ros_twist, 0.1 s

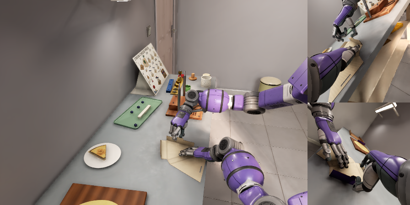R 523 -318 34, 17 30 -94, 45 82 35, 22, tips 17 23 104, 16 76 107, 6 44 74, -10 40 66. L 415 -209 -22, 8 -6 -100, -76 64 -10, 30, tips 56 -104 74, 27 -143 96, 4 -154 102, -18 -145 97. Base. Camera 526 536 703, 11 -87 -48, -99 -10 -3

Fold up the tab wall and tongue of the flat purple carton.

right_twist: {linear: {x: 0.017, y: 0.051, z: 0.000}, angular: {x: 0.29, y: -0.16, z: 0.00}}
right_gripper: {position: 0.026}
right_thumb: {thumb_x: -0.003, thumb_y: -0.012, thumb_z: 0.004}
right_index: {index_x: 0.000, index_y: 0.000, index_z: 0.000}
right_middle: {middle_x: 0.000, middle_y: 0.000, middle_z: 0.000}
right_ring: {ring_x: 0.000, ring_y: 0.000, ring_z: 0.000}
left_twist: {linear: {x: 0.000, y: 0.000, z: 0.000}, angular: {x: 0.00, y: 0.00, z: 0.00}}
left_gripper: {position: 0.015}
left_thumb: {thumb_x: 0.000, thumb_y: 0.000, thumb_z: 0.000}
left_index: {index_x: 0.000, index_y: 0.000, index_z: 0.000}
left_middle: {middle_x: 0.000, middle_y: 0.000, middle_z: 0.000}
left_ring: {ring_x: 0.000, ring_y: 0.000, ring_z: 0.000}
cmd_vel: {linear: {x: 0.000, y: 0.000}, angular: {z: 0.00}}
